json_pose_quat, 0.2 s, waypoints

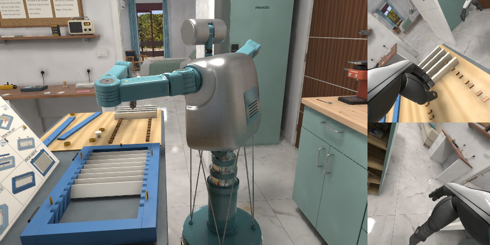R 262 -394 795, -8 0 -100, 100 0 -8, 96, tips 15 -12 123, 21 106 124, 4 106 125. L 438 181 982, -6 6 -100, -60 80 8, 13, tips 15 -33 124, 21 -61 125, 4 -61 125. Base. Camera -499 1140 1340, 52 -79 -33, -84 -54 -2
{"right": {"position": [0.262, -0.394, 0.795], "rotation": [0.028, -0.706, -0.707, 0.028], "gripper": 0.096, "thumb": [0.015, -0.012, 0.123], "index": [0.021, 0.106, 0.124], "middle": [0.004, 0.106, 0.125]}, "left": {"position": [0.438, 0.181, 0.982], "rotation": [0.016, 0.317, -0.947, -0.039], "gripper": 0.013, "thumb": [0.015, -0.033, 0.124], "index": [0.021, -0.061, 0.125], "middle": [0.004, -0.061, 0.125]}, "base": [0.000, 0.000, 0.000]}

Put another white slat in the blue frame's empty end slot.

{"right": {"position": [0.261, -0.395, 0.795], "rotation": [0.028, -0.706, -0.707, 0.027]}, "left": {"position": [0.465, 0.143, 0.973], "rotation": [0.003, 0.317, -0.948, -0.009], "index": [0.021, -0.060, 0.125]}}
